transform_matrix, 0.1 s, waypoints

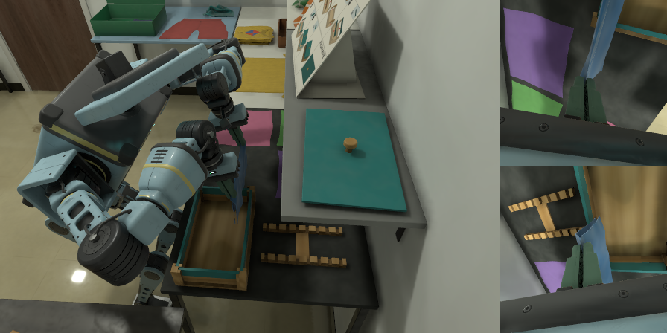R 479 -173 216, 33 1 -94, -94 -4 -33, 2. L 470 46 215, 34 2 -94, -94 -3 -34, 2. Base. Camera 632 -769 910, -12 71 -70, 99 14 -3
right matrix: 0.038 -0.943 0.331 0.479 -0.999 -0.038 0.006 -0.173 0.007 -0.331 -0.944 0.216; gripper: 0.002
left matrix: 0.041 -0.940 0.339 0.470 -0.999 -0.035 0.025 0.046 -0.011 -0.339 -0.941 0.215; gripper: 0.002
base: 0.000 0.000 0.000

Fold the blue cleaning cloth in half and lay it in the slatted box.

right matrix: 0.035 -0.951 0.307 0.492 -0.999 -0.036 0.002 -0.233 0.009 -0.306 -0.952 0.216; gripper: 0.000
left matrix: 0.034 -0.949 0.314 0.481 -0.999 -0.030 0.020 -0.013 -0.009 -0.315 -0.949 0.214; gripper: 0.001
